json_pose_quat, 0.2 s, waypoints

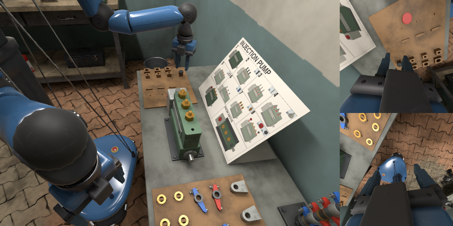R 332 -360 182, 0 0 -100, -50 -87 0, 94. L 501 247 126, 0 -1 -100, -94 33 0, 35. Base. Camera 476 -474 590, -2 67 -74, 100 7 3
{"right": {"position": [0.332, -0.360, 0.182], "rotation": [0.001, -0.966, 0.259, 0.000], "gripper": 0.094}, "left": {"position": [0.501, 0.247, 0.126], "rotation": [0.002, 0.578, -0.816, 0.003], "gripper": 0.035}, "base": [0.000, 0.000, 0.000]}

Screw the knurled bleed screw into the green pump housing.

{"right": {"position": [0.333, -0.360, 0.182]}, "left": {"position": [0.500, 0.276, 0.112], "rotation": [0.001, 0.636, -0.771, -0.002]}}
